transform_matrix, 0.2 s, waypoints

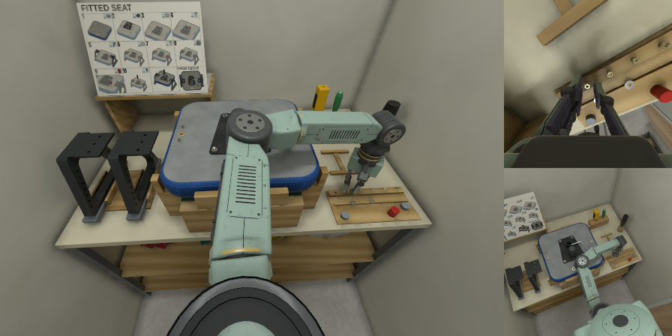R 646 -377 766, 0 0 -100, -52 -86 0, 20. Base. Head -4 47. Camera 236 -6 1328, 68 -5 -73, -7 -100 0
matrix: 0.856 -0.516 -0.003 0.646 -0.516 -0.856 -0.003 -0.377 -0.001 0.004 -1.000 0.766; gripper: 0.020
base: 0.000 0.000 0.000
head: -0.069 0.820

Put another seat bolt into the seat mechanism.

matrix: 0.861 -0.509 -0.002 0.646 -0.509 -0.861 -0.003 -0.377 0.000 0.004 -1.000 0.760
